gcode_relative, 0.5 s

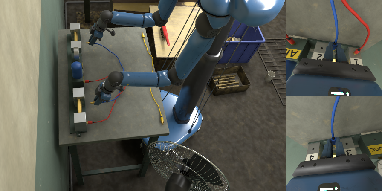R 561 -227 75, 42 0 -91, 0 100 0, 14. L 561 217 76, 43 0 -90, 0 100 0, 14. Base. Camera 598 1066 1439, -18 -53 -83, -98 16 11

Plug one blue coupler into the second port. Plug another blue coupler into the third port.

T1 G91 G1 X16.9 Y36.9 Z-15.1 A-0.1 B6.3 C0.0 S0.5
T2 G91 G1 X15.6 Y-36.7 Z-17.9 A0.0 B0.0 C0.0 S0.0
